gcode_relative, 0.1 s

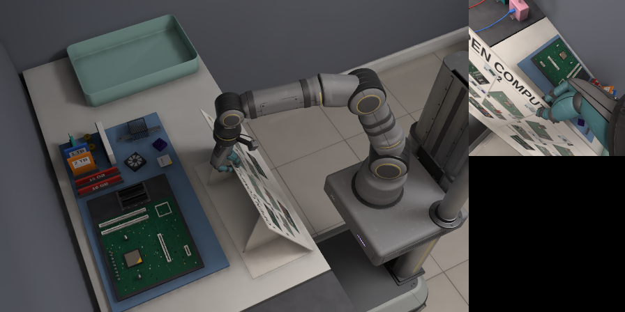R 452 -134 252, -50 -1 -87, 87 1 -50, 1, tips 13 32 105, 21 45 106, 6 47 105. Base. Camera 760 590 1398, -23 -54 -81, -91 42 -2

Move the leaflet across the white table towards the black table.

G91 G1 X-6.9 Y0.2 Z3.6 A0.1 B-1.5 C0.0 S0.0
M100 (thumb) 0.0 1.5 -1.3
M100 (index) -0.4 -1.8 -1.2
M100 (middle) -0.5 -3.4 -1.0
